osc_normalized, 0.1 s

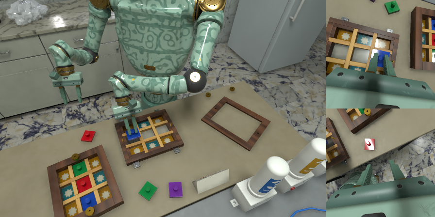R 441 -259 132, 39 16 -91, 42 -91 2, 50. L 479 31 74, 43 34 -84, 62 -79 0, 17. Base. Camera 919 288 761, -65 -18 -74, -28 96 1

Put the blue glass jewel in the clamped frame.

[0.000, 0.000, 0.000, 0.000, 0.000, 0.000, 0.09, 0.003, -0.004, -0.028, 0.000, 0.000, 0.000, 1.00, 0.000, 0.000, 0.000]
